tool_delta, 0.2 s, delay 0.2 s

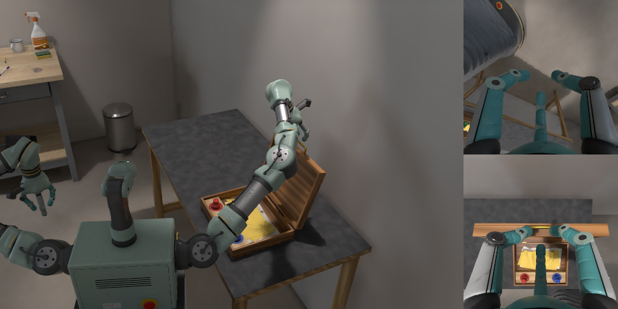R 278 847 1370, 41 89 19, -4 22 -97, 33, tips 0 -24 147, 22 12 147, -21 12 147. L -641 998 1106, 0 100 -1, -100 0 0, 42, tips 0 29 147, 25 -15 147, -25 -14 147. Base. Camera 1217, 1 56 83, 100 -3 0

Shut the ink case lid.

R500501533501500500474t500509497i489494496m510494496 L500500500t500500500i500500500m501500500 B500500500
